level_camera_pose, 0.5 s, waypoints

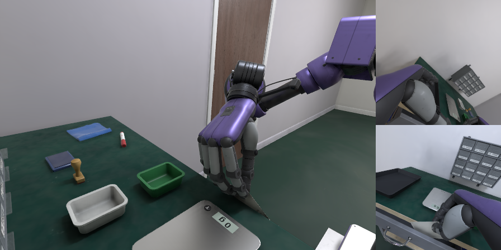R 151 343 441, 20 94 -28, -76 -4 -65, 0, tips 27 70 216, 36 92 219, 7 92 218, -22 88 213, -49 92 191. L 479 207 131, -81 11 58, 57 -11 82, 168, tips 26 18 216, 37 -182 218, 7 -183 219, -22 -184 213, -49 -181 180. Camera 389, 1 36 93, 100 -2 0
R538586360520594472424496435000t500500500i500500500m500500500r500500500l500500500 L620552283419511558557489582168t500500500i500500500m500500500r500500500l500500500

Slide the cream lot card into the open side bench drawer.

R537587360520594472424497435000t501506498i500495498m500497499r500501500l500501500
